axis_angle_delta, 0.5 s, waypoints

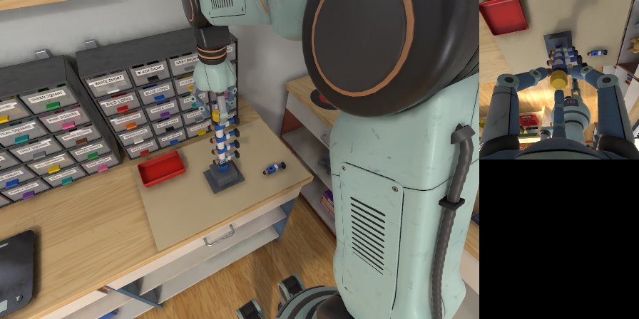R 476 8 302, 1 0 -100, -63 -78 0, 44, tips 0 -30 146, 26 15 147, -26 15 147. Base. Head -28 52. Camera 42 175 693, 55 -29 -78, -47 -88 0

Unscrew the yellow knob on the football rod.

position: 0.0 0.0 0.0; gripper: 2.9; thumb: 0.0 0.8 0.0; index: -0.7 -0.4 0.0; middle: 0.7 -0.4 0.0
base: 0.0 0.0 0.0
